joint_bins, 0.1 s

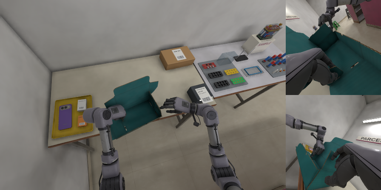R joints 24 20 98 89 -70 -52, 591 -159 924, 32 65 -69, 31 62 72, 39, tips 15 13 125, 23 80 126, 5 55 112, -11 51 102, -27 38 60. L joints 42 -6 78 36 -101 -63, 621 101 854, 9 -9 -99, -21 97 -10, 0, tips 14 -38 123, 21 -51 126, 5 -45 62, -12 -43 55, -28 -40 50. Torso joints 355. Base. Camera 342 78 1634, 45 -16 -88, -24 -97 5

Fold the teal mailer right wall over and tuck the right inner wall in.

128 128 128 128 128 128 111 128 128 128 128 128 128 128 130 130 128 129 130 128 128 128 128 128 128 128 128 128 1 128 128 128 128 128 128 128 128 128 128 128 128 128 128 128 128 128 128 128
